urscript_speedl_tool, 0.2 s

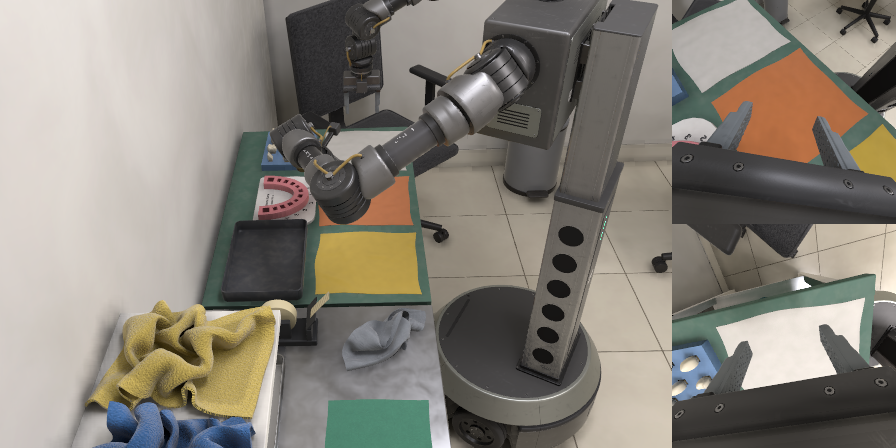R 35 1006 1817, 0 100 0, 100 0 -2, 81. L -17 970 1415, 47 69 56, 65 16 -74, 73. Base. Camera 1096, -3 63 78, 100 5 0

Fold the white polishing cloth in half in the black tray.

speedl(in_tool([-0.002, -0.002, -0.003, 0.00, 0.00, 0.00]), a=5) # right
rq_move(77) # right
speedl(in_tool([0.051, -0.049, 0.113, -0.16, 0.00, 0.70]), a=5) # left
rq_move(86) # left
set_base([0.000, 0.000, 0.00])
